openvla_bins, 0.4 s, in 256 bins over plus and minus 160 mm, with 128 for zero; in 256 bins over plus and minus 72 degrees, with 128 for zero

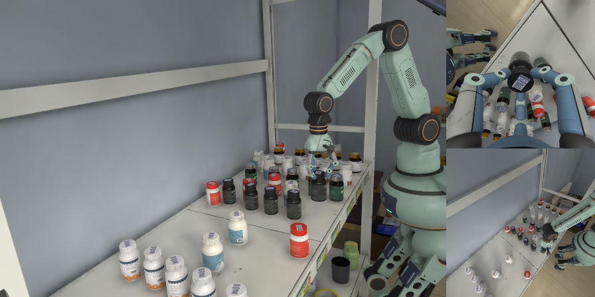R 338 88 1137, 9 96 28, -93 -2 36, 39, tips 0 -27 146, 23 13 146, -25 14 146. Base. Camera 601, -8 -96 -27

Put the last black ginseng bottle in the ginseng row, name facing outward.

133 178 124 128 132 129 43 128 128 128 128 128 128 128 128 128 128 128 128
